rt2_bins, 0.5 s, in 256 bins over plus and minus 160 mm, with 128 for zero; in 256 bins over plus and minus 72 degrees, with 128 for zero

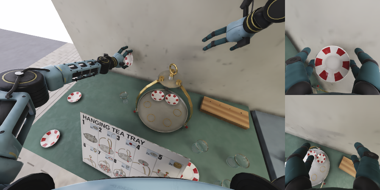R 581 -332 409, 64 0 -77, 0 -100 0, 108, tips 19 -62 131, 19 62 131, -19 59 131, -19 -59 131. L 767 106 223, 83 -44 -34, 21 -31 93, 108, tips 18 62 131, 19 -62 131, -19 -53 133, -19 53 134. Base. Head 0 52. Camera 130 -1 634, 61 0 -79, 0 -100 0

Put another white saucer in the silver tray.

0 128 128 128 128 128 128 8 128 128 128 128 128 128 128 128 128 128 128 128 89 70 114 173 120 72 9 128 128 128 128 128 128 128 128 128 128 128 128 128 128 128 128 128
